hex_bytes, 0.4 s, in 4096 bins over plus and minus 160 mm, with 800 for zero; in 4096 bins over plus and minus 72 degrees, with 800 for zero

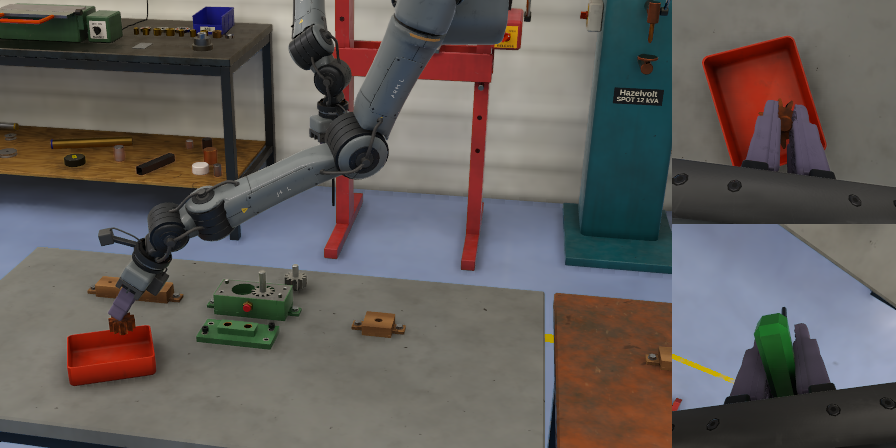R -10 749 1978, 0 100 0, -87 0 -50, 22. L -407 859 1525, -52 85 10, 20 0 98, 13. Base. Camera 971, 0 41 91, 100 0 0

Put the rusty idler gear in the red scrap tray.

800800800800800800FEC7F0800823800800800FFF800800800
